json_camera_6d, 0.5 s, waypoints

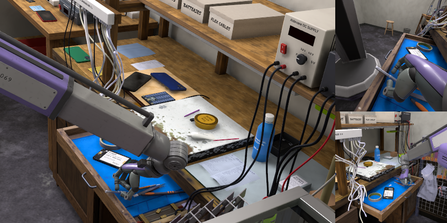R -145 248 1428, -47 87 13, -57 -41 71, 5, tips 17 30 104, 18 65 105, 6 36 83, -9 31 75, -18 31 67. Camera 934, 10 -87 -48
{"arm": {"position": [-0.145, 0.248, 1.428], "rotation": [-0.677, -0.257, -0.690, -0.569, -0.412, 0.711], "gripper": 0.005, "thumb": [0.017, 0.030, 0.104], "index": [0.018, 0.065, 0.105], "middle": [0.006, 0.036, 0.083], "ring": [-0.009, 0.031, 0.075], "little": [-0.018, 0.031, 0.067]}}

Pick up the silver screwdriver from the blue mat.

{"arm": {"position": [-0.156, 0.238, 1.414], "rotation": [-0.836, 0.224, -0.500, -0.545, -0.435, 0.717], "gripper": 0.005, "thumb": [0.017, 0.031, 0.105], "index": [0.018, 0.065, 0.105], "middle": [0.006, 0.037, 0.087], "ring": [-0.008, 0.031, 0.078], "little": [-0.018, 0.032, 0.070]}}
